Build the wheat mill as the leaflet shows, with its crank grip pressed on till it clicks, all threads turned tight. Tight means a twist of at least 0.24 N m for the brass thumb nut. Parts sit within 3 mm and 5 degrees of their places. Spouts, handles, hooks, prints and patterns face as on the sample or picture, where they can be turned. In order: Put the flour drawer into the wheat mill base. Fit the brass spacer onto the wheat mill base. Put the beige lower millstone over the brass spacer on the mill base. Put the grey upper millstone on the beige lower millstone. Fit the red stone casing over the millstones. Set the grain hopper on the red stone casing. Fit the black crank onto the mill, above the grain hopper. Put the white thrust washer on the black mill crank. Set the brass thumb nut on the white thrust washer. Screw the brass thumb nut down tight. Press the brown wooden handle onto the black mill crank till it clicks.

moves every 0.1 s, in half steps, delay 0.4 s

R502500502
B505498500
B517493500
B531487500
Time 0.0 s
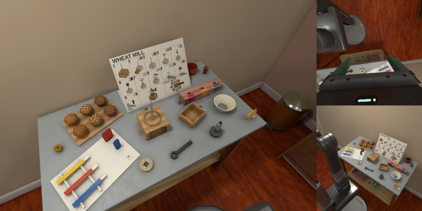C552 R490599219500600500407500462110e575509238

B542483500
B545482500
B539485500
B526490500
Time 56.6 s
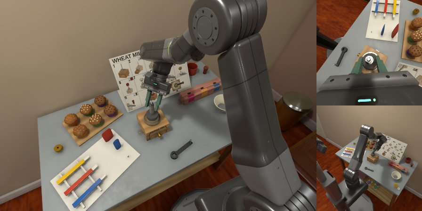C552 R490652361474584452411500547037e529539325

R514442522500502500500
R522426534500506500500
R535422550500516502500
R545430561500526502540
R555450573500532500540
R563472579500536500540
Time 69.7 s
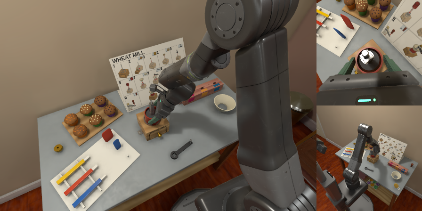C552 R489666362446584507513500599087e535532319

R520470496
R538452495498502498500
R554442501496502496460
R574450513492502494460
R590466525488504490460
R595486537486504488500
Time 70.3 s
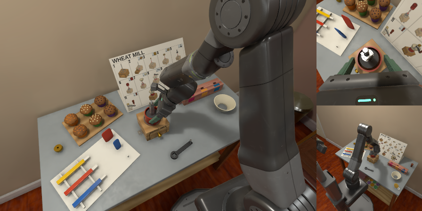C552 R492662362446584507513500599087e539528314

R597500541486504488500
R597510545484506488460
R595514547484506486478
R593516545482506486500
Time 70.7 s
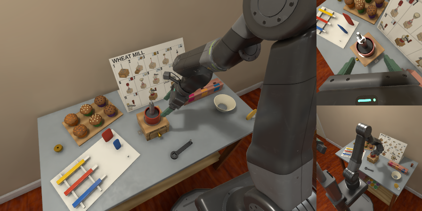C552 R512652367452588501516507598068e549524313

R593514545482506488500
R595514545482506488500
R595514545480506486500
R593512545480506488500
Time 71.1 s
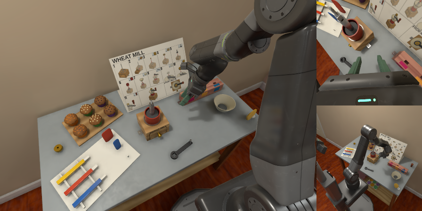C552 R530655376459591493521517596047e556529323

R593512543480506488500
R593512543482506488500
R591514545482506490500
R591512545482504490500
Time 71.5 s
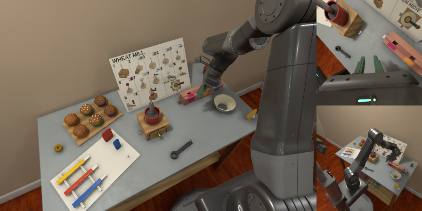C552 R551658386467592481527529592025e563538335

R591514543482504492500
R591516543484504492500
R589520543486504492500
R574530535488504494500
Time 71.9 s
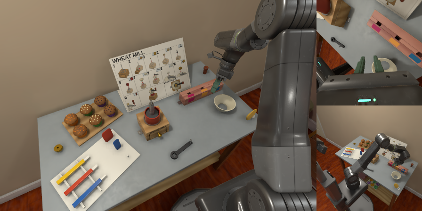C552 R571661397472591468534540585025e572550346

R554536525492502496500
R528534514
R510526504
R500516498
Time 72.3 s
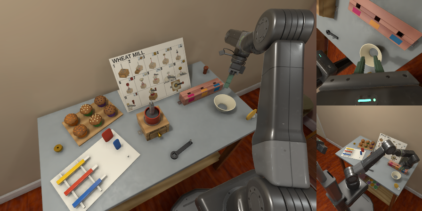C552 R591665407476588458539548578025e581567357

R498508498
R498504498
hold
hold
